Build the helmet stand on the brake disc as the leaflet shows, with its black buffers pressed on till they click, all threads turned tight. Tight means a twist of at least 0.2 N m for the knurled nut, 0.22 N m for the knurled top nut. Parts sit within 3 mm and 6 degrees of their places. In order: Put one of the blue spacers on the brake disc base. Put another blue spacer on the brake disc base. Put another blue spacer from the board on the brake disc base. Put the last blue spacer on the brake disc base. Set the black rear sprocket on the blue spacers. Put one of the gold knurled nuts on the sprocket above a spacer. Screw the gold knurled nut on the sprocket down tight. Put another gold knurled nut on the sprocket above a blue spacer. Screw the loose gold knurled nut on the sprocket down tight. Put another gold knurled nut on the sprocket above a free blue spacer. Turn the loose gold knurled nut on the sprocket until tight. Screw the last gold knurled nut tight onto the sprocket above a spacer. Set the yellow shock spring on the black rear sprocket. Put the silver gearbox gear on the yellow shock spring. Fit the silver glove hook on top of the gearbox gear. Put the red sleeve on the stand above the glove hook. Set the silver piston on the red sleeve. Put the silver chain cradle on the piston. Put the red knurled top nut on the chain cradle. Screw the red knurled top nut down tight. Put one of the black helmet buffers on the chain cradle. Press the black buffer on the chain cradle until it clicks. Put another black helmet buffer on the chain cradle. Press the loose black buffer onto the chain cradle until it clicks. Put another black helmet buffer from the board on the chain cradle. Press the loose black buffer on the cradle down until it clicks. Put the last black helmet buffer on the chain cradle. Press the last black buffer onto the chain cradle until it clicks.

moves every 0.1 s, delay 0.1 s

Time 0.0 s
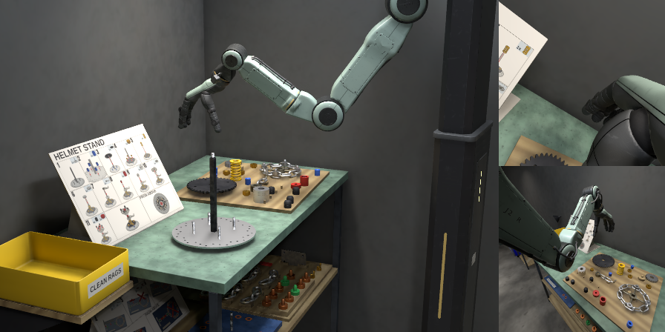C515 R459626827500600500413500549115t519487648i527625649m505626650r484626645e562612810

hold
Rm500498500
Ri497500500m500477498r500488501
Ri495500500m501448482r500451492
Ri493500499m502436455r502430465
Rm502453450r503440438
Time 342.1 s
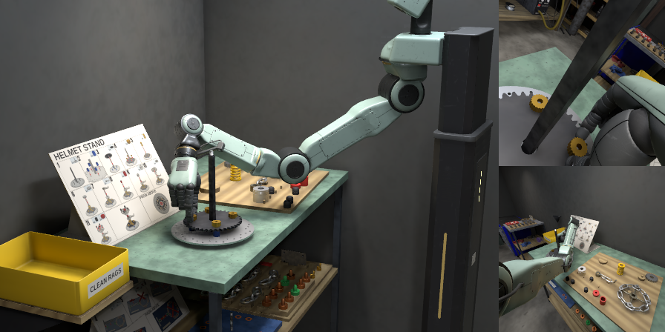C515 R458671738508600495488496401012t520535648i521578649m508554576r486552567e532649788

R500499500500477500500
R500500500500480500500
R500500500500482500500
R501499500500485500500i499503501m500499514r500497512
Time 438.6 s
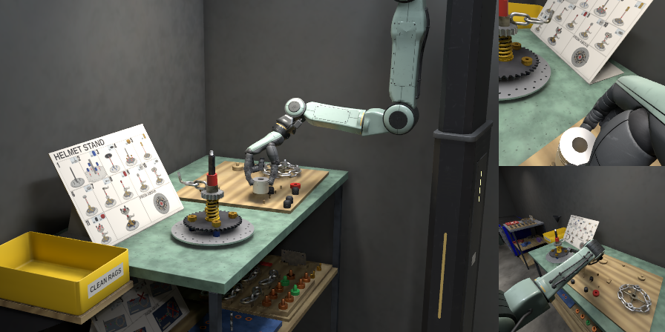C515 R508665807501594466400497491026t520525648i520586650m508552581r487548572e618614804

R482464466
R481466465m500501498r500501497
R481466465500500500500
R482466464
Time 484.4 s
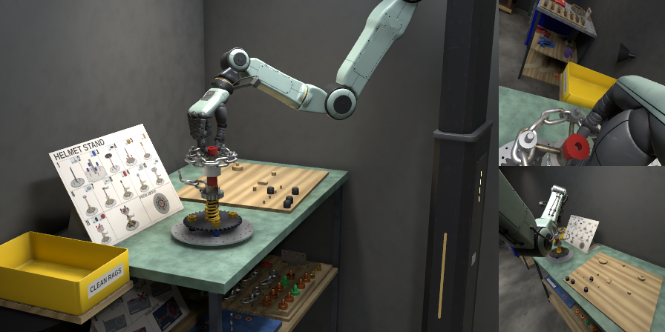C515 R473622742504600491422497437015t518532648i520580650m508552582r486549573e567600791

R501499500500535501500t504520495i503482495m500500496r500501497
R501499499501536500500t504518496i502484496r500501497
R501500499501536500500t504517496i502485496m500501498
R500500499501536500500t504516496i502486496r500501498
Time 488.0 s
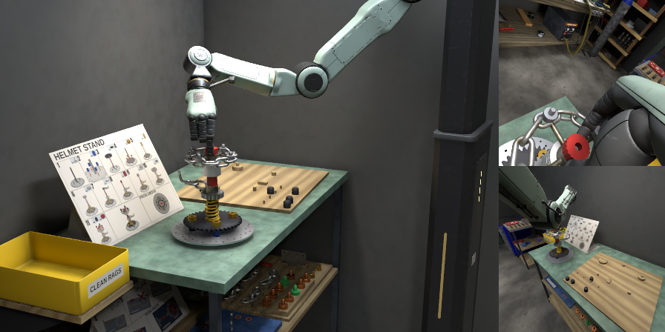C515 R473622742508600497495497400016t518531649i520581650m508552588r486549578e547584791

R501500500500539500500t504523493i503478493m500500496r500500497
R501499500500540500500t505524493i503476493m500500496r500500497
R501499500500539501500m500500496r500501497
R501499500500538501500i503478493m500500496r500501497
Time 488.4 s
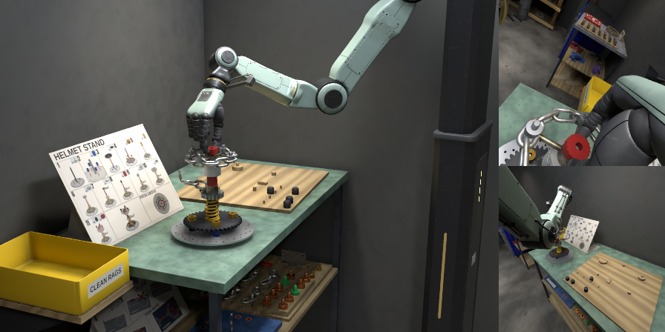C515 R473622742506600492442497419015t518532648i520580649m508553582r486549574e561597792

R501499500500537501500t505523494i503480494m500500496r500501497
R501499500500536501500t505520495i503482495m500500497r500501497
R501499500500536500500t504519495i502483495m500501497r500501497
R500499499500536500500t504518496i502484496r500501498
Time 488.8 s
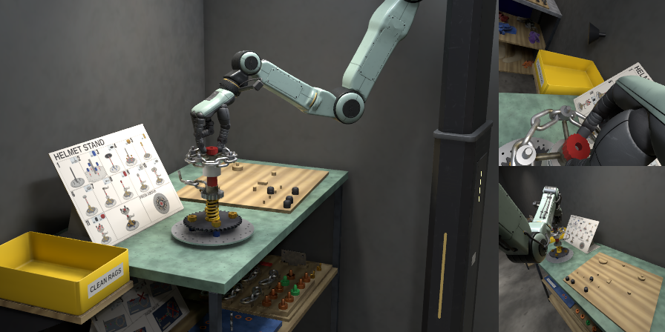C515 R473622742500600490408497462015t518532648i520580650m508553578r486550570e573603789

R500499499501536500500t504517496i502486496m500501499r500501498
R501499499501537500500t504516496r500501499
R500499499501538500500i502488497
R500499499501538500500i502487497
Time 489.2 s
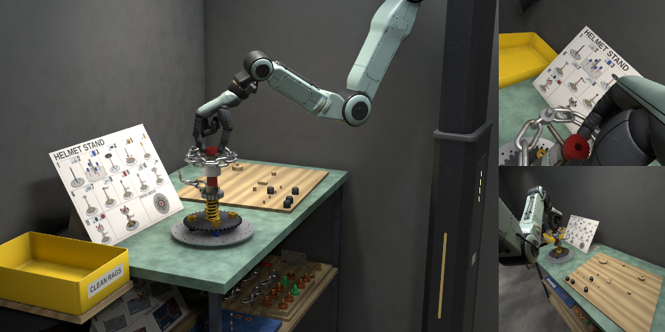C515 R473622742496600491401497516016t519531649i520580650m508554576r486551567e576603783

R500499499501539501500
R500499499501539500500t504518495i502486496
R499499499501535500500
R499499499501520500500
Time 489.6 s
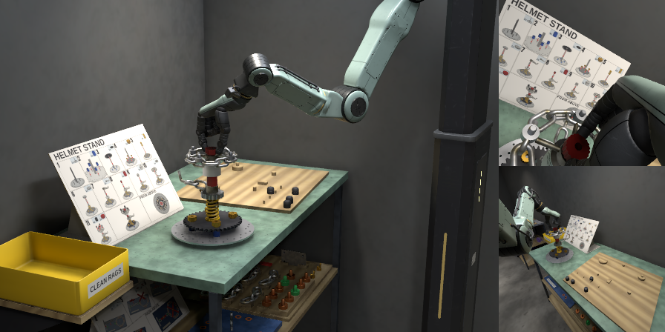C515 R474622742492600495426497567016t519531649i520580650m508554576r486552567e571597773

Ri502485496
Rt505520495i502483495
Rt505521495
R499499500500501500500t503514497i502489497
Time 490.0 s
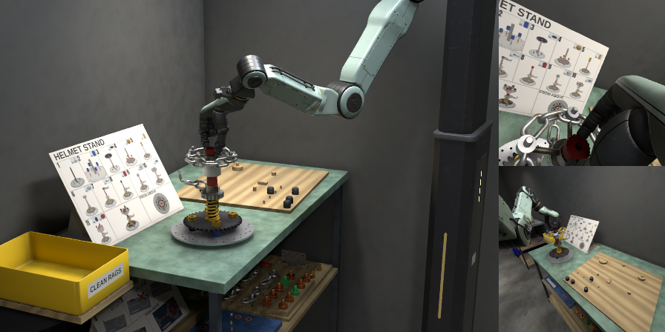C515 R474622742491600497439497579016t519531648i520580649m508554576r486552567e568594769

R499499500500503500500t500503499i500497499
R499499500500499500500t499500500i500501500
R498499501500483500500t500499500
R498499501500468500500i500501500
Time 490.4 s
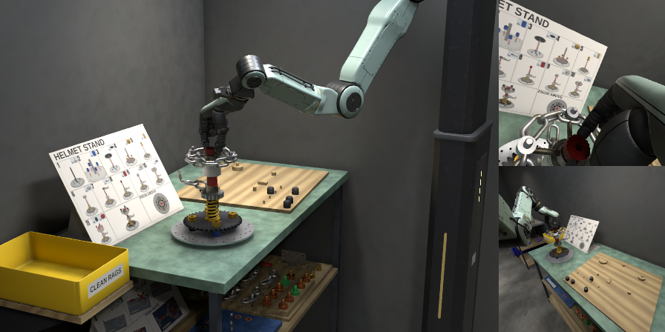C515 R474622742491600497439497579018t518530648i520581650m508554576r486552567e568594769

R500500502500462500500t501500500i500501500
R500500502500461500500t500499500i500502500
R499500501500462501500
R499500500499463501500
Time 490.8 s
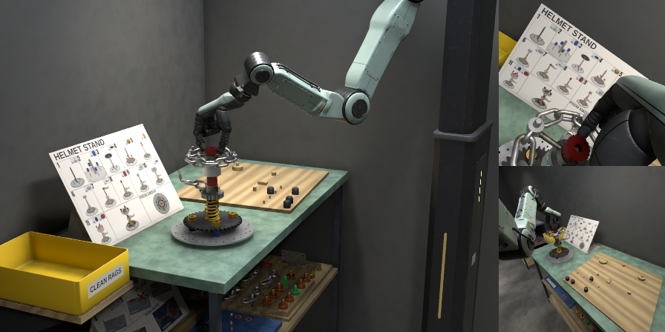C515 R473622742494600494407497538021t518528649i520582650m508554576r486552567e574601779

R499500500499463500500
R499500500499464500500m500499505r500498504
R499501501499464500500t501499500i500501500m500500507r500499506
R499500501499464500500m500500507r500499506
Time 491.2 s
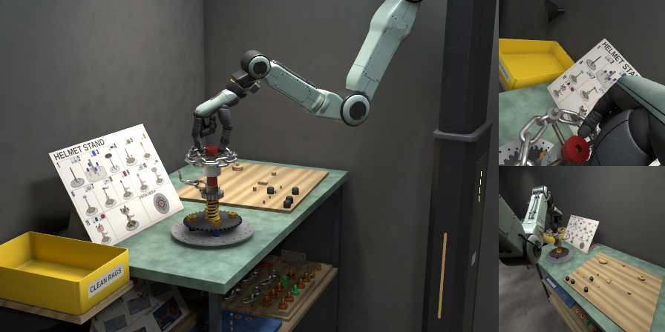C515 R473622742498600491401497483022t518528649i520583650m508553577r486551568e575603787

R499500500499464500500m500500507r500499507
R499500499499463500500m500499506r500499506
R499500499500463500500i499500500r500499505
R499500500500462499500m500500503
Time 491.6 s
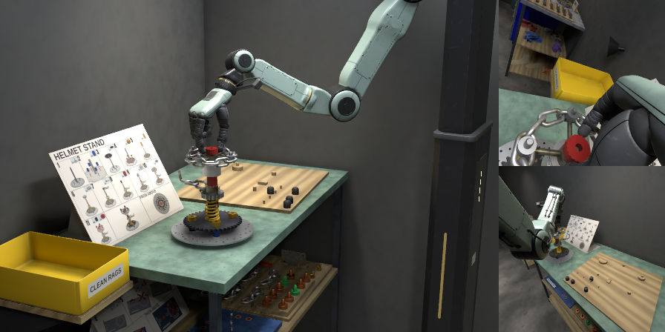C515 R473622742503600491425496434023t519527649i520585650m508553586r486549577e567600791

R499500500499461499500
R499499499499461499500
R500499499500462499500
R500499499500464500500
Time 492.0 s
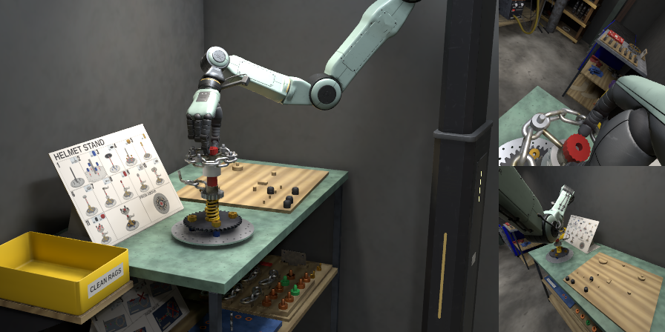C515 R473622742507600495473497404023t519527649i520585650m508552589r486549579e553590792

R500499499500470500500t500503500i500498500
R501499500500482499500t500506500i500496500
R501499501500498499500
R501500501500516500500t500500499i500496500
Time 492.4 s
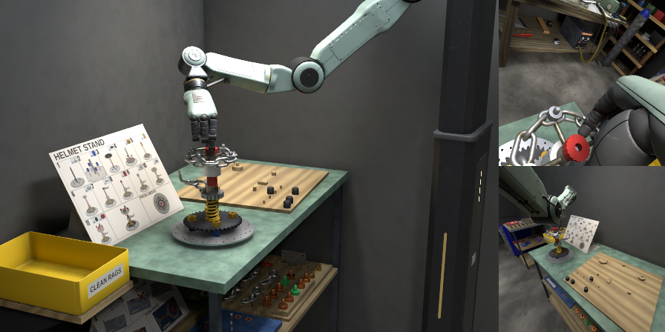C515 R473622741509600498516497401020t519529649i520584650m508552589r486549579e541578789

R501500501500528500500t501505499i501496499
R501500501500534500500t502515496i502487496m500500497r500500497
R500500501500538500500t503524493i504478493m500500496
R500500501500539500500t503524493i503477493r500500496
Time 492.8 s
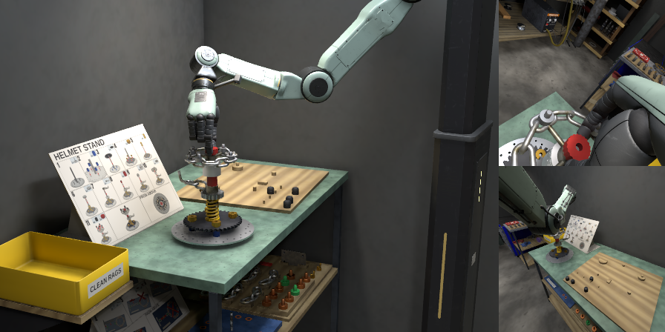C515 R473622742508600495481497402016t519532648i521581650m508552589r486549579e551588791

R501499501500538501500t503524493m500500496r500500497
R501499500500538501500m500500496r500500497
R501499500500538500500m500500496r500500497
R500499500500536500500m500500496r500501497
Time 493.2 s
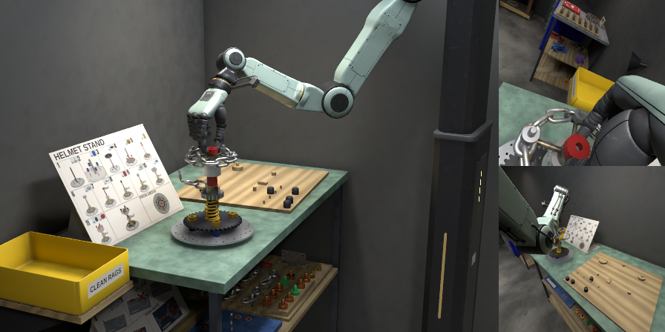C515 R473622742504600492429497429015t519532648i520580649m508553583r486549574e566599791

R500499500500535501500
R501499500500535501500m500500496r500501497
R500499500500536500500
R500499500501536500500m500501497r500501497
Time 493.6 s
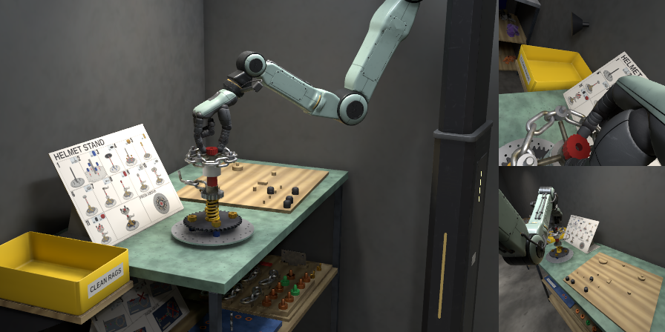C515 R473622742499599490403497476015t520532648i520580649m508553579r486550571e575603788

R500499500501536500500
R500499500501537500500
R500499500501538500500
R500499499501539500500
